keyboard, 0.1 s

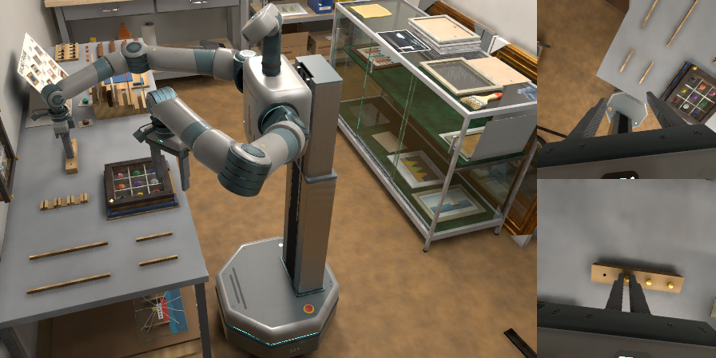R -762 1149 1565, 0 100 0, -30 0 95, 12. L -265 907 1115, 0 100 0, -84 0 55, 90. Base. Camera 1190, 1 63 78, 100 -2 0

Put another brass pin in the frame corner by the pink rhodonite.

R> r12 x12
